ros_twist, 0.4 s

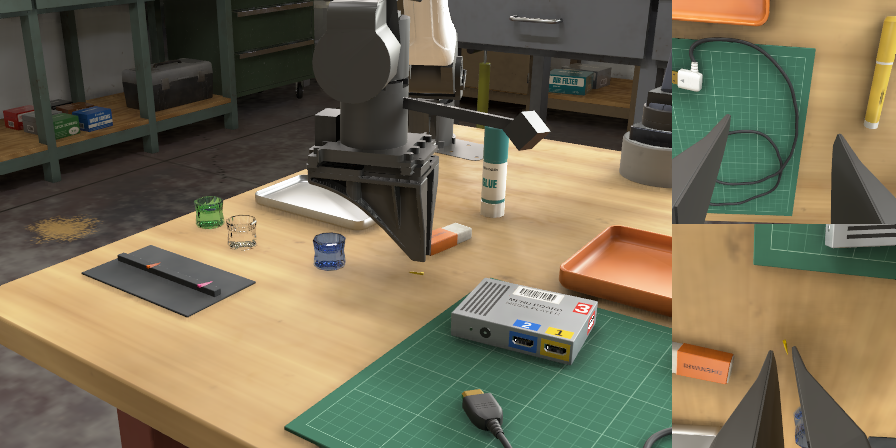R 411 -49 27, 1 0 -100, 93 38 1, 13. L 400 295 112, -3 1 -100, 5 100 1, 75. Camera 934 341 302, -68 -64 -36, -68 73 -1

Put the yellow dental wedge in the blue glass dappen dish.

right_twist: {linear: {x: 0.004, y: 0.003, z: -0.037}, angular: {x: 0.03, y: -0.05, z: 0.00}}
right_gripper: {position: 0.013}
left_twist: {linear: {x: 0.000, y: 0.000, z: 0.000}, angular: {x: 0.00, y: 0.00, z: 0.00}}
left_gripper: {position: 0.075}
